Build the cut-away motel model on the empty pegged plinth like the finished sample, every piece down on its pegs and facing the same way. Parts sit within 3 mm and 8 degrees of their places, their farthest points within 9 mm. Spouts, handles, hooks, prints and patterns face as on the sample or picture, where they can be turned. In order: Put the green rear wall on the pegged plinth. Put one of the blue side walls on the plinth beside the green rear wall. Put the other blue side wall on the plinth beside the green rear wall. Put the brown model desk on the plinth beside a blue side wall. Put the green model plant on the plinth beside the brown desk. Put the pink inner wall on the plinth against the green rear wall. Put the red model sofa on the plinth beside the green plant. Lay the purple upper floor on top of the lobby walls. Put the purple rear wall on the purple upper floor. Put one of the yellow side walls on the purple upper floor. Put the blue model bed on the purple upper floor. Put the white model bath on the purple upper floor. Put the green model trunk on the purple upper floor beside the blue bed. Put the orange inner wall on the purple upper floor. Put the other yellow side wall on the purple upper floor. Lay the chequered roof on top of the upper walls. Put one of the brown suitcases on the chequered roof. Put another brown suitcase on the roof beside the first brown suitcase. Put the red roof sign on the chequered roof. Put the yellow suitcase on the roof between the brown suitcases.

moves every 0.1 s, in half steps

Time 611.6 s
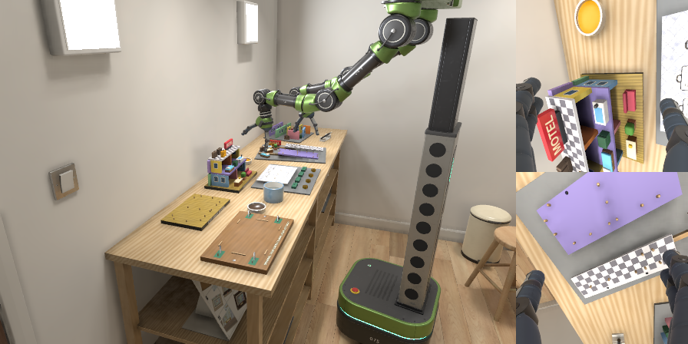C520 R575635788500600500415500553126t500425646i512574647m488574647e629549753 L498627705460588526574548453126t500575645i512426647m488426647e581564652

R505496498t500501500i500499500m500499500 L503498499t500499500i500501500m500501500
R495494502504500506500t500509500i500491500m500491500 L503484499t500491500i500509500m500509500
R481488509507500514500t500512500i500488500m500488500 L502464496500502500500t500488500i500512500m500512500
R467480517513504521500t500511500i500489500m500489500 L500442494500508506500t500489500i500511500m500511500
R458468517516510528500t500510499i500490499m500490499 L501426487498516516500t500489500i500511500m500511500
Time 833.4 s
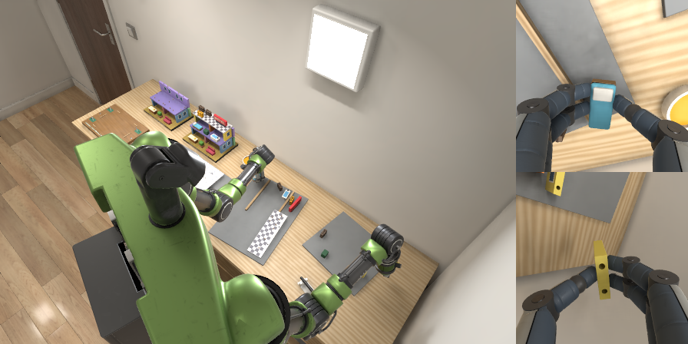C550 R620794391547580537528447580006t500489644i512511646m488511646e532762332 L497831523500600501457499590020t500519644i512482646m488482646e458765433

R498404492536520482500 L506372492504474496500
R500416492538524488500 L508388492506464494500
R502436490536528494500 L508412492508458492500
R502454490536530502500t500520491i500479489m500479489 L508440492508454492500
R502470490536530508500 L510460492508454492500
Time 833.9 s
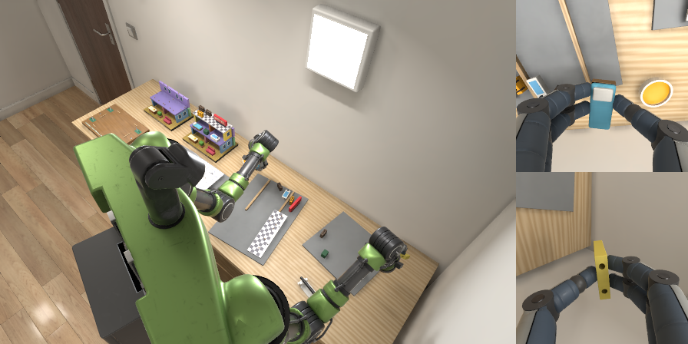C550 R621775390563562547534424556006t500488644i512511646m488511646e529765328 L499806522504600507436497577020t500519644i512482646m488482646e460764433

R502482488534530512500 L510478490508454490500
R502490490532530516500 L510488490508454490500
R504494488530532518500 L508494490506454488500
R504496490530532520500t500521490i500481490m500481490 L508496490506454488500
R502498490528532522500 L508498490506454488500
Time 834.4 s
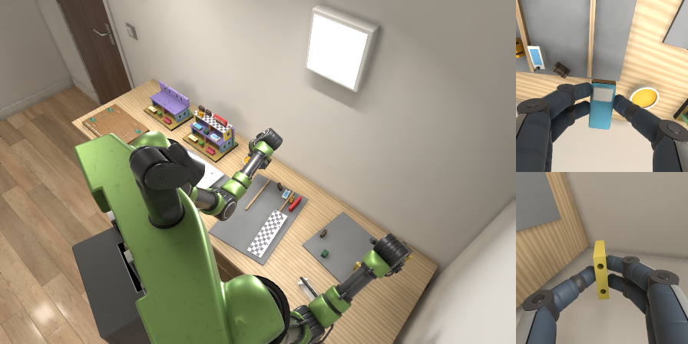C550 R622772388567559546552419527006t500488645i512511645m488511645e530766325 L501803520508599514414500551020t500519644i512482646m488482646e462763434

R502498490528530524500 L508500490506454488500
R502498490526530526500 L508498490504456486500
R504498490524532526500 L508498490504456484500
R504498490524532526500 L508498490506456482500
R504498490522532526500 L508498492508458480500
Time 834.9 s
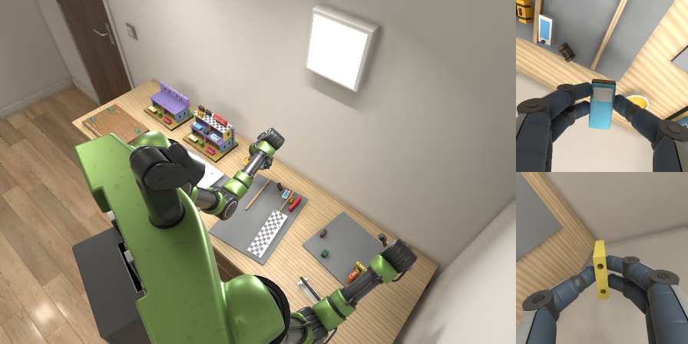C550 R623772387566562542569428498006t500488645i512511645m488511645e532765324 L503804519513597521402509520020t500519644i512482646m488482646e463763434

R502498490520532528500 L508500490510460478500
R502498490518532530500 L506498490512462476500
R504498490518532530500 L506500490514462474500
R504496492516532530500 L506500490514464472500
R504496492514534530500 L506498490512464472500
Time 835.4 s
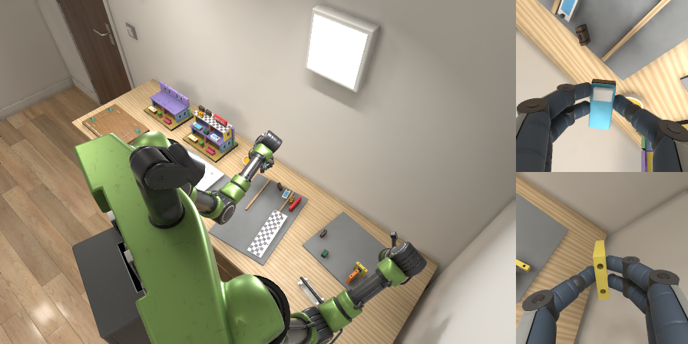C550 R624773385561571536579446471006t500488645i512511645m488511645e536764323 L505804518522591535404525493020t500519644i512482646m488482646e460766431

R504496492512534532500 L506498490510464470500
R504498492510534532500 L506498492508464470500
R504496492508532534500 L506500490506464470500
R502498492506532534500 L508500490504464470500
R504496492504532534500 L508500490500462470500
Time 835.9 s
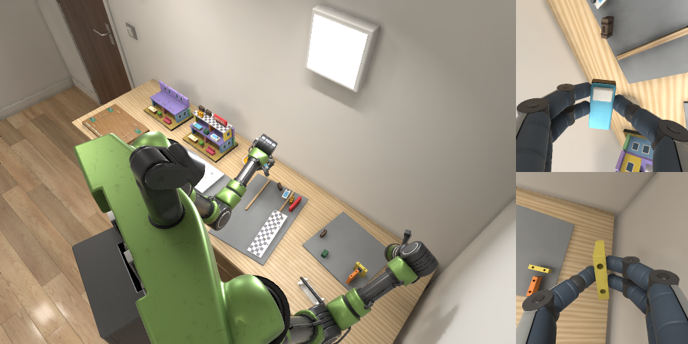C550 R624772383550582527579468448006t500488645i512511645m488511645e541760325 L507804516529583547416546471020t500519644i512482646m488482646e456768426

R504498492502534534500 L508498492498462470500
R504496494500534534500 L508498492496462470500
R504496494500534534500 L508500490494464470500
R504496494498532532500 L508500490492464470500
R504496494496528530500 L508498490490464472500
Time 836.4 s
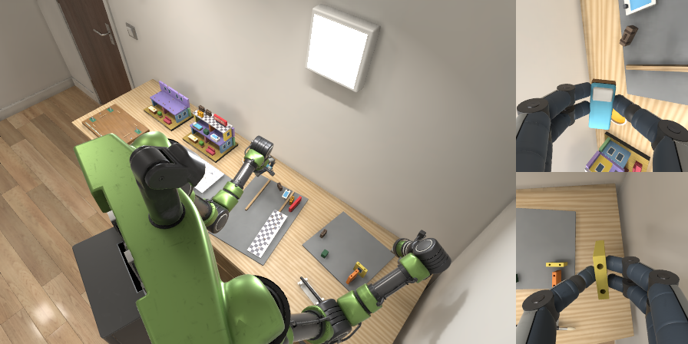C550 R625772382534593517570488429006t500488645i512511645m488511645e548755326 L509804515533578553439561449020t500519644i512482646m488482646e454770424

R502498494496524526500 L510498492488464472500
R502496496496520520500 L510498492486464474500
R500498498498514514500 L510498492484464474500
L508498492482462476500
L508498492482464478500
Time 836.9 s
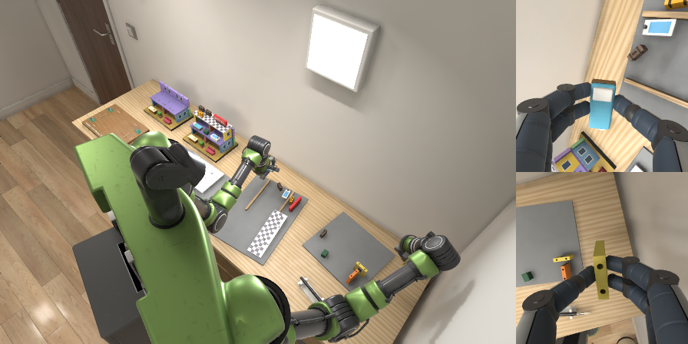C550 R626772382522597511561495421006t500488645i512511645m488511645e552751328 L512804513533577554468563430020t500519644i512482646m488482646e453770425

L508498492482466480500
L508498492484472482500
L506498494486478486500
L504498496492486490500
Rt500522489m500481491 L500498498496492494500
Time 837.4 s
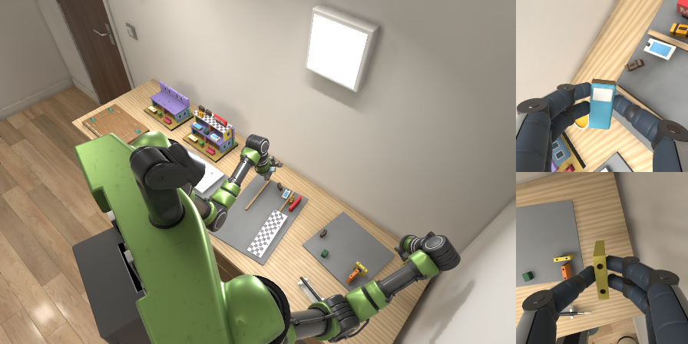C550 R626772382522597511561495421006t500488645i512511645m488511645e552751328 L513804512532579552491557418020t500519644i512482646m488482646e453769426

hold
L498498498
hold
hold
B500502500
B500506502
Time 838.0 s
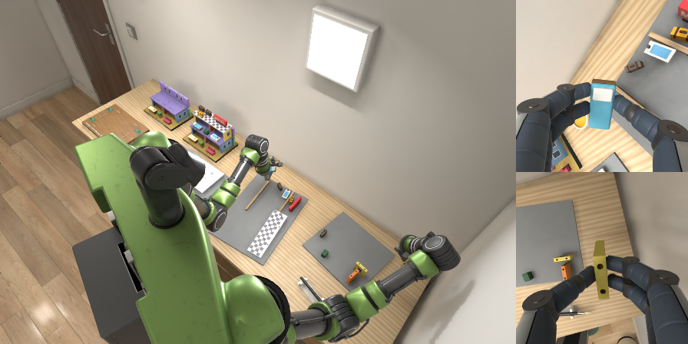C550 R626772382522597511561495421006t500488645i512511645m488511645e552751328 L513804512532579552493557418020t500519644i512482646m488482646e453770426

B499513505
B498520508
L494500504 B497527511
B497534513
B496540516
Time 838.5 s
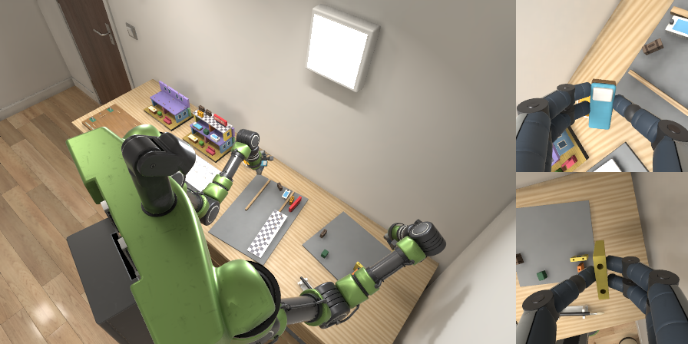C550 R618772395521597512563496422006t500488645i512511645m488511645e545751340 L501804523530579553495557418020t500519644i512482646m488482646e443770435

B495546518
B495551520
B495556521
B494560523
R496498500 B493564525
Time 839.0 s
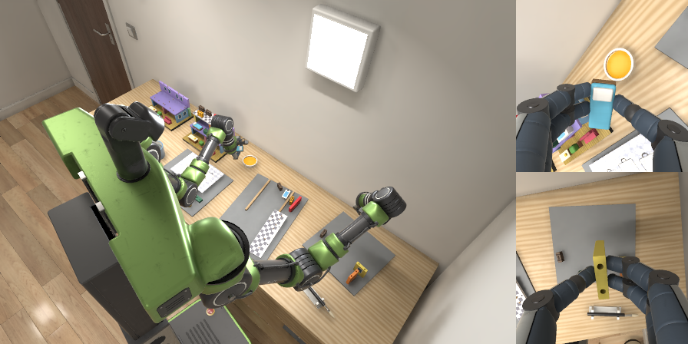C550 R596773429520597513568495427006t500488645i512511645m488511645e528751368 L471804547526579555501557418020t500519644i512482646m488482646e419770455

B492567527
Lt500481493i500520492 B492569528
B492571528
B492572528
Lt500480492i500519492m500518493 B492573528
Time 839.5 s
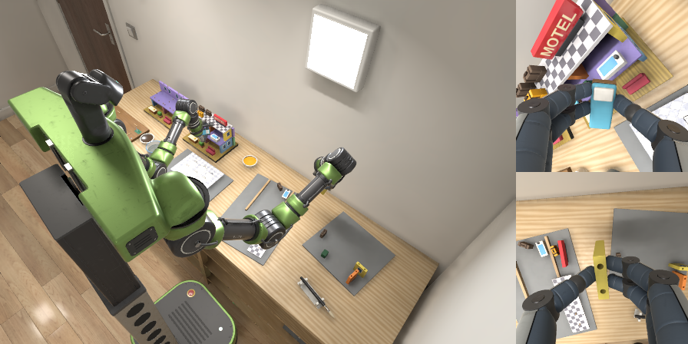C550 R563772470519597515575495434006t500488645i512511645m488511645e501751403 L427804576521579557509557418020t500520645i512483646m488482646e385770479

Lt500481492i500518493m500517494 B492572528
Li500517493m500516494 B493571528
Lt500482493 B493569527
B493566526
B493563525
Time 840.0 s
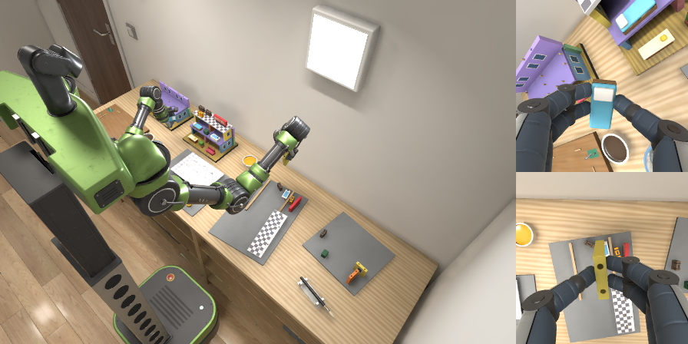C550 R526772509518597516581495442006t500488645i512511645m488511645e471751436 L380804601515579559517557419020t500520645i512482646m488482646e348770500

Li500516493 B493559524
B494555522
B495550519
B496545517
B496539515
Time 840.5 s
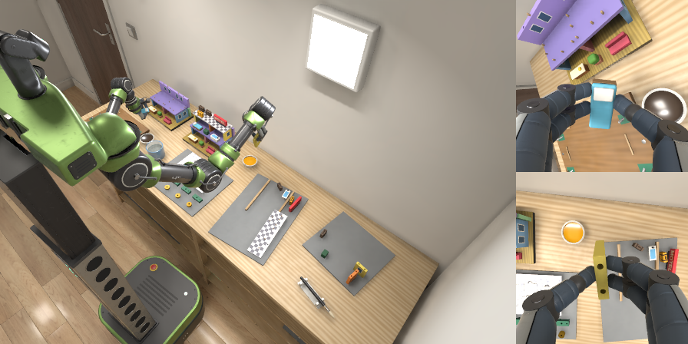C550 R495772536516597518585495448006t500488645i512511645m488511645e446751459 L343804617511579560523557421020t500520645i512482646m488482646e318770514

B497533513
B498526510
B498519508
B499512505
hold
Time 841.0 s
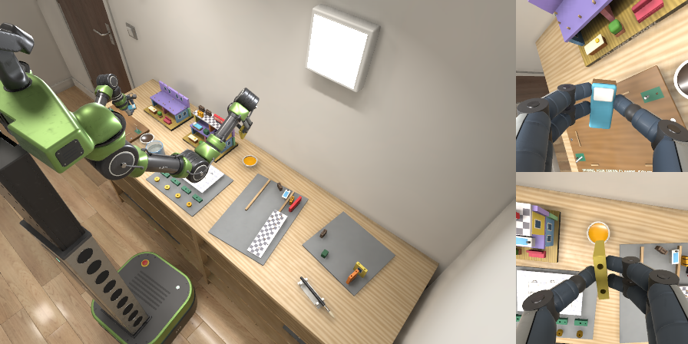C550 R480772548516597518587495451006t500488645i512511645m488511645e434751469 L325804623509579560526557422020t500520645i512482646m488482646e304770519

B501504501
B503509504
Rt500522488i500482491 B505517507
B508524509
B510531512
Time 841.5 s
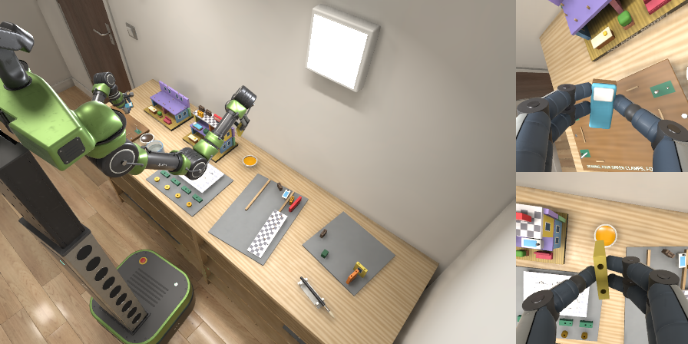C550 R476773554515597519588496453006t500488644i512511645m488511645e430751475 L319803627507579561527557423020t500520645i512482646m488482646e299770524

B512538515
Rt500523488i500480490m500480490 B513545518
B515550519
B517554521
B518558523
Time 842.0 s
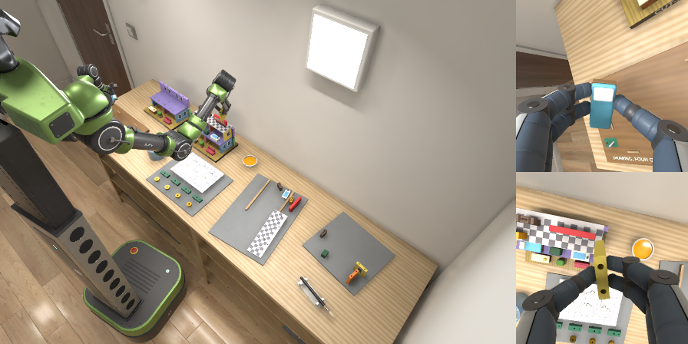C550 R452772582514597520591495458006t500488644i512511645m488511645e411751500 L291803645503579561532557424020t500520645i512482646m488482646e278770540

B519563525
B520567527
B520569528
B521571528
B521572528
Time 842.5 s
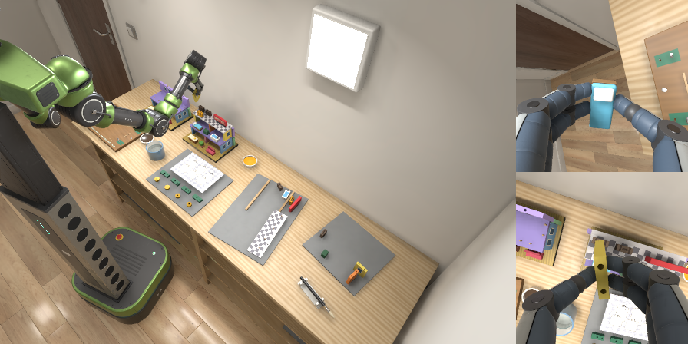C550 R414773620512597521594495467006t500488644i512511645m488511645e382751534 L248804667498579561539557428020t500520645i512482646m488482646e245770561

B522572529
B521572529
B521571528
B520569527
B520566526
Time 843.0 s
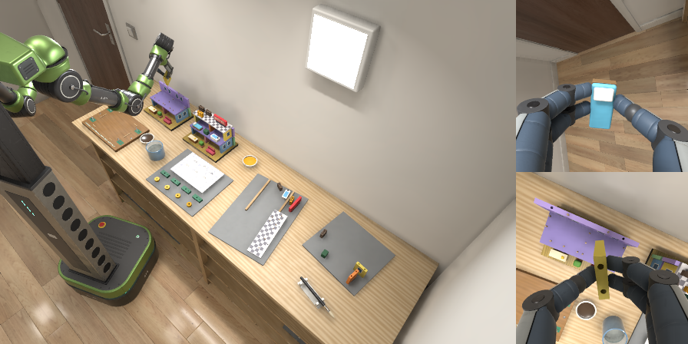C550 R369773656510597522597495477006t500488644i512511645m488511645e346751568 L200804686492579560546557432020t500520645i512482646m488482646e208770581

B519563525
B518559523
B517554522
B515549520
B513544518
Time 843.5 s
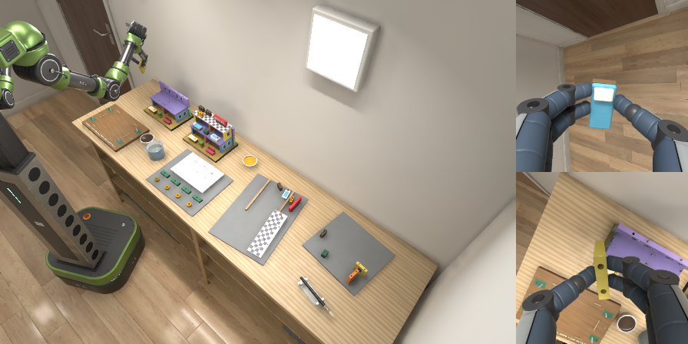C550 R331772682508597523599495485006t500488644i512511645m488511645e316751592 L159804698487579560552557436020t500520645i512482646m488482646e176770594

B512538515
B510531512
B508524509
B505517507
B503510504
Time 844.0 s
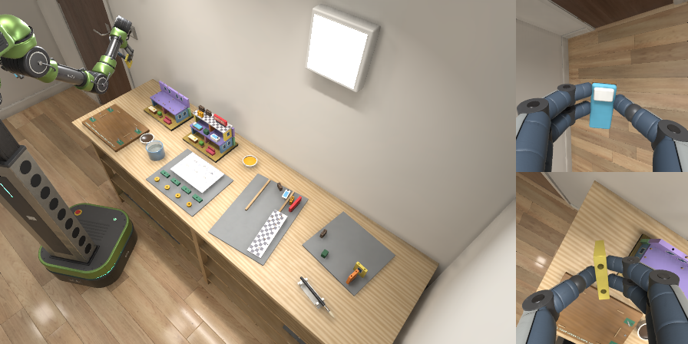C550 R311772694508597523599495489006t500488644i512511645m488511645e299751603 L139804703484579559554557438020t500520645i512482646m488482646e160770599

hold
hold
hold
hold
hold
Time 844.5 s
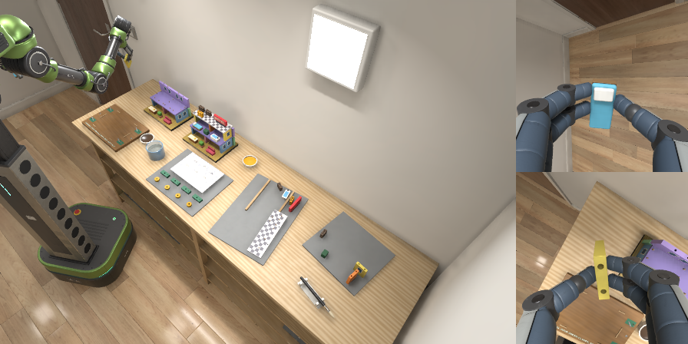C550 R310772694507597523599495489006t500488644i512511645m488511645e298751604 L138803703484579559554557438020t500520645i512482646m488482646e159770599

hold
R510498496498506502500
R526498490496512504500
R546498484494522506500
R560498482490528508500
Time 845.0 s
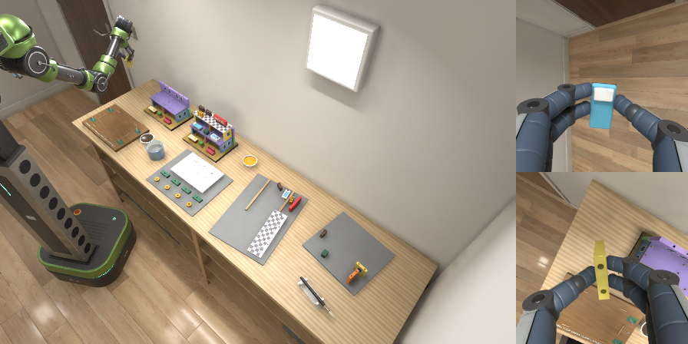C550 R313772693507598521599497484006t500488644i512511645m488511645e300751604 L138804703484579559554557438020t500520645i512482646m488482646e159770600

R568498480488534508500
R572500480486538508500
R574506478486540508500
R576514476486540506500
R576526474486540506500
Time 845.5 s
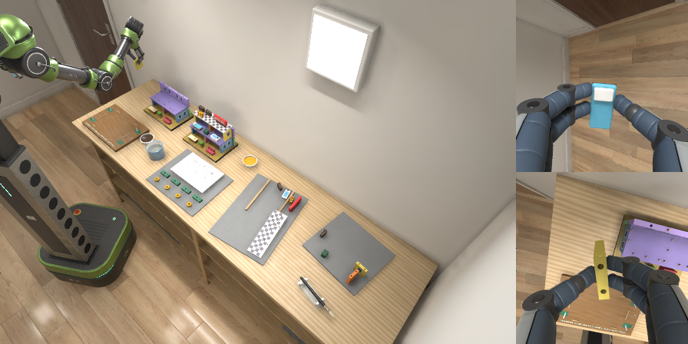C550 R328774689505599509591500458006t500488644i512511645m488511645e307749603 L138804703484579559554557438020t500520645i512482646m488482646e159770600

R576536476486540504500
R572558476488538502500
R564578478488534502500
R548600482492526500500
R532612490494516500500
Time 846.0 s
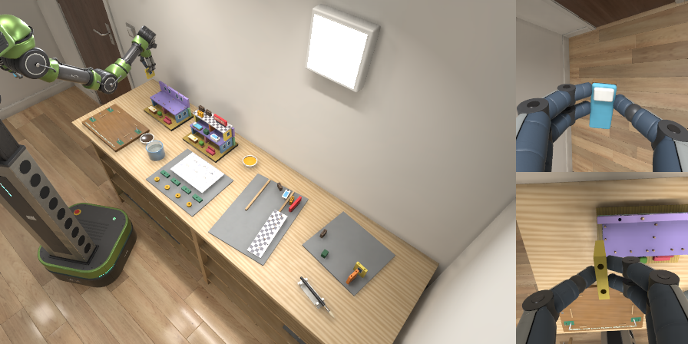C550 R343787685503600499577497436006t500488644i512511645m488511645e312748601 L138804703484579559554557438020t500520645i512482646m488482646e159770600

R520612498
R512604504500504500500
R510584506
R506562506
R504534504
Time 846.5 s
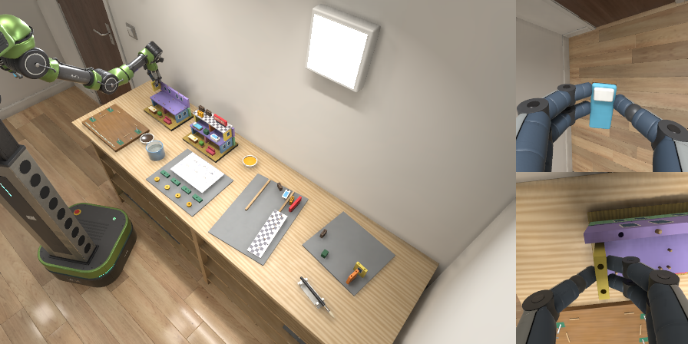C550 R346808686503600497574496433006t500488644i512511645m488511645e313748601 L138804703484579559554557438020t500520645i512482646m488482646e159770600

hold
R498502498
hold
hold
hold
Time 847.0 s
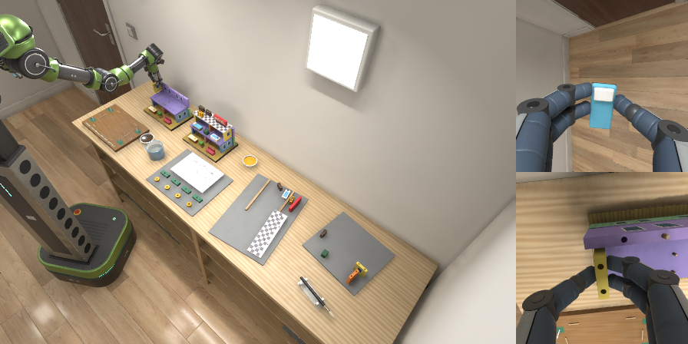C550 R346810686503600498574496433006t500488644i512511645m488511645e313747601 L138804703484579559554557438020t500520645i512482646m488482646e159770600

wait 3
R498498498
hold
hold
R502502498500500502500
R506506498
hold
R504504498500500502500
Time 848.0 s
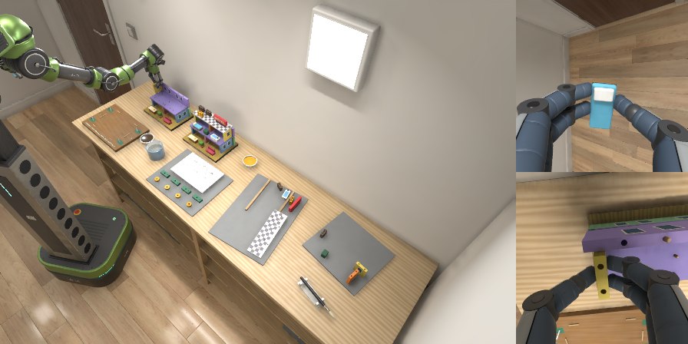C550 R347811686502600497574497433006t500488644i512511645m488511645e314746602 L138804703484579559554557438020t500520645i512482646m488482646e159770600

R500504498
R500508496
R498512496
R498514496
R498516496
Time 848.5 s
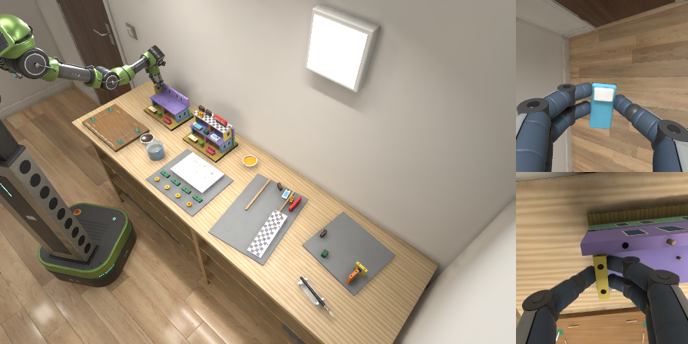C550 R347813686501600498574497433006t500488644i512511645m488511645e314746602 L138804703484579559554557438020t500520645i512482646m488482646e159770600

R498514494
R498512494
hold
R498508494500500500500
hold
hold
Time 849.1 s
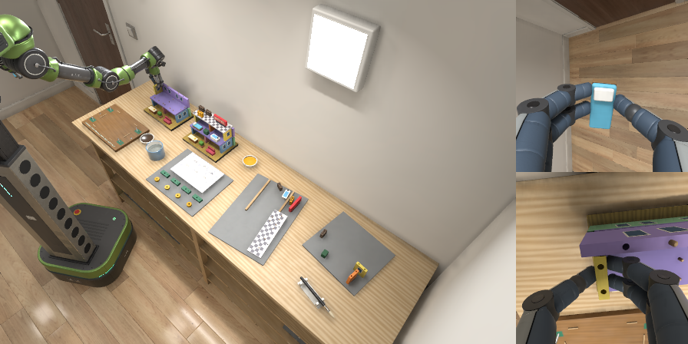C550 R347814686502600498574497433006t500488644i512511645m488511645e314746602 L138804703484579559554557438020t500520645i512482646m488482646e159770600

hold
R498506496t500512495i500490496m500489496 L502478498504500500500
R498504498t500499500i500499500m500499500 L502458500510498500500
R498502498t500498500i500501500m500501500 L506432502516490496500t500481492i500516494m500517493
R498500498t500498500i500502500m500502500 L508420506520482490500
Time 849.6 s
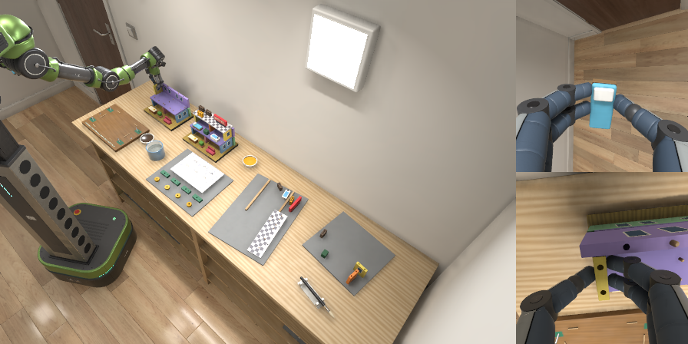C550 R347814686502600498574497433010t500486645i512513646m488513646e314746602 L138796704483576563557560443020t500520645i512482646m488482646e159770599

Rt500497500i500503500m500503500 L510424510516474482500
R498494498t500495500i500505500m500505500 L510438512510470474500
R498476498t500495500i500506500m500506500 L510458514500468470500
R500458496502498500500t500496501i500505501 L510472516494468468500
R502442490504490498500m500503501 L510484516490468470500
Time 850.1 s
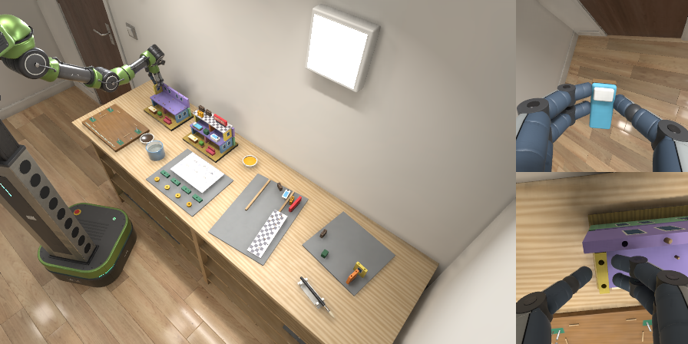C550 R347810686502600498574498433022t500480645i512519646m488519646e314746602 L141786707483577562578549460020t500519644i512482646m488482646e158768602

R504440482506480496500 L510490516486468470500
R506452474506468494500 L512494514484470472500
R506468468508460492500 L510494514482470472500
R508482464508456492500 L510496514480470474500
R506490464510454490500 L510496514480468474500
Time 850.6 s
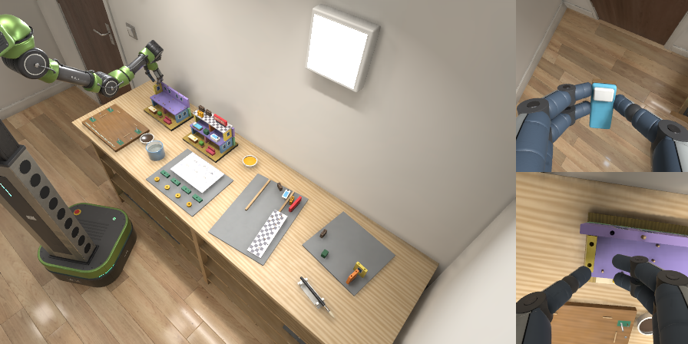C550 R348802681506600505589497454024t500479645i512520647m488520647e313750598 L143785710487587547593527475020t500519644i512482646m488482646e156764609

R506494464508454490500 L510498514480466476500
R506496464508456488500 L512498514484464476500
R508498462508456486500 L512498516486462478500
R508498464510458484500 L512498516488460480500
R506500464514460480500 L512498516490460482500
